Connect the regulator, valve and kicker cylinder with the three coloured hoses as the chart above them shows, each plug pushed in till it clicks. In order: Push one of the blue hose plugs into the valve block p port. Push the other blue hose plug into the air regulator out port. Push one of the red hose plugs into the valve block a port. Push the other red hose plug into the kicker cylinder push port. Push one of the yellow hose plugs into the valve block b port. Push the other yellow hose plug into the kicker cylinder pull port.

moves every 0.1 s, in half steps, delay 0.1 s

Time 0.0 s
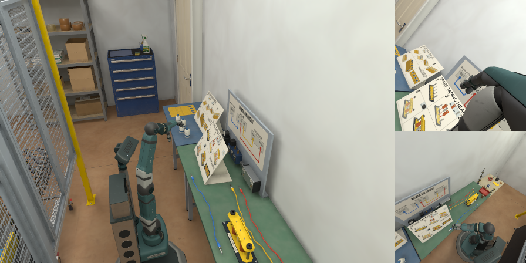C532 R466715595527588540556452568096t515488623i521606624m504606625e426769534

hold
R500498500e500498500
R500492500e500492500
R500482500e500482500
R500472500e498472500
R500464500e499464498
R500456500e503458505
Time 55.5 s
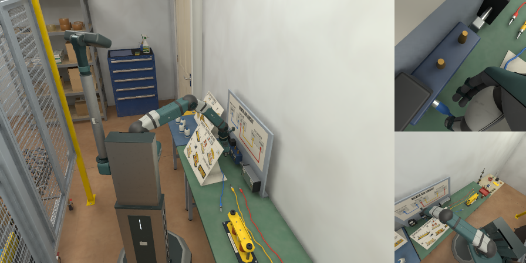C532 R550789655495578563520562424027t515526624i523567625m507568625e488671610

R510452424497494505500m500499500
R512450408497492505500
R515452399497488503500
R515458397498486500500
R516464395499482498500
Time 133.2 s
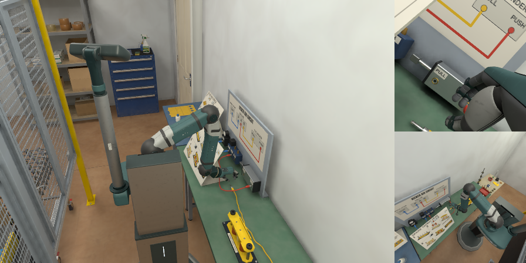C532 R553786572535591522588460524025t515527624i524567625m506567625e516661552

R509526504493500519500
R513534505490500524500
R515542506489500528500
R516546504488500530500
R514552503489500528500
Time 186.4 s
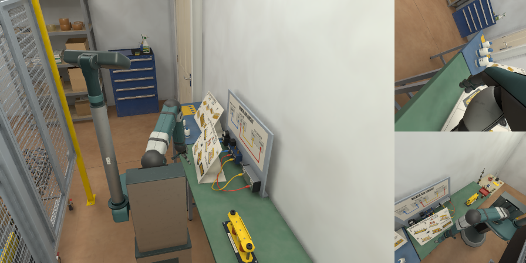C532 R480791638540590516471495596096t515488623i524606624m506606625e465660574

R475430500511494497500
R479440501509496498500
R485454501507496498500
R490468500507498498500
R496484501
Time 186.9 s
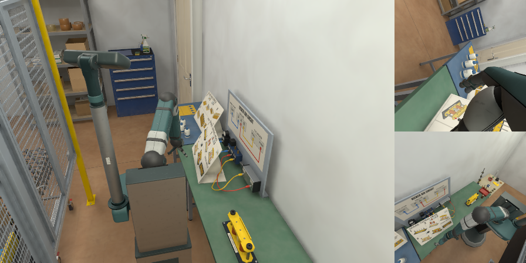C532 R475776638541587526467488594096t515488623i524606624m506606625e461649569

hold
R500498500
hold
hold
hold
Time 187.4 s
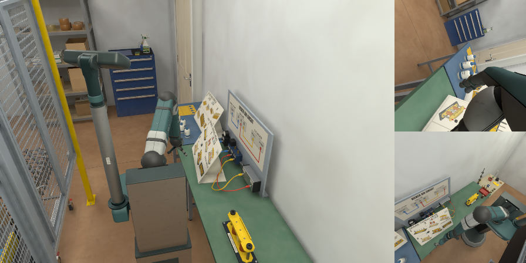C532 R475776638541587526467488594096t515488623i524606624m506606625e461649568

hold
hold
hold
hold
hold
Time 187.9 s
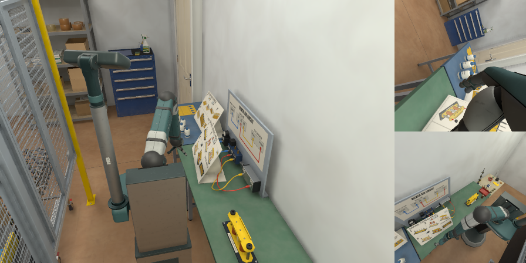C532 R475776638541587526467488594096t515488623i524606624m506606625e461649568

hold
hold
hold
hold
hold
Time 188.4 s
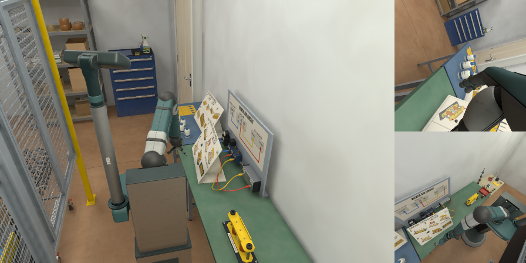C532 R475776638541587526467488594096t515488623i524606624m506606625e461649568

done
